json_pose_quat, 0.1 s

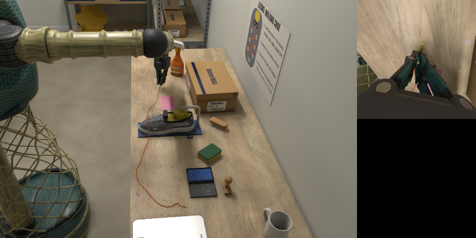R 783 -216 57, -10 -5 -99, 41 -91 0, 6. Base. Camera -181 -1414 1032, 53 57 -63, 75 -66 4
{"arm": {"position": [0.783, -0.216, 0.057], "rotation": [0.012, 0.977, 0.208, -0.053], "gripper": 0.006}, "base": [0.000, 0.000, 0.000]}

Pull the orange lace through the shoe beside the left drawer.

{"arm": {"position": [0.758, -0.245, 0.073], "rotation": [0.003, 0.998, 0.043, -0.045], "gripper": 0.000}}
